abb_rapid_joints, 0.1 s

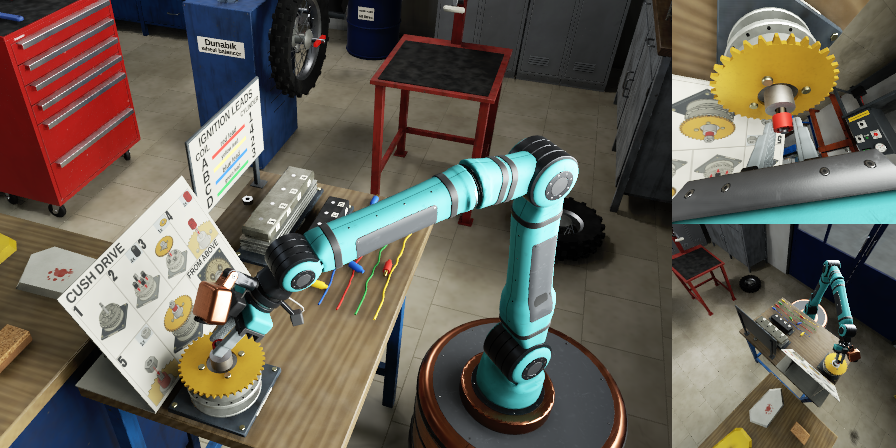R joints 0 3 96 -8 38 12, 836 -22 144, 68 -9 -73, 13 99 0, 25. Base. Camera 981 786 1055, -34 -71 -62, -90 43 0
MoveAbsJ [0.2,2.7,96.3,-8.0,38.3,11.7], vmax, fine, tool0;
g_MoveTo 25.0;
Set_base [0.0,0.0,0.0];

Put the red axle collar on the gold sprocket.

MoveAbsJ [0.2,2.8,97.3,-8.2,37.5,12.0], vmax, fine, tool0;
g_MoveTo 0.2;
Set_base [0.1,0.1,0.0];
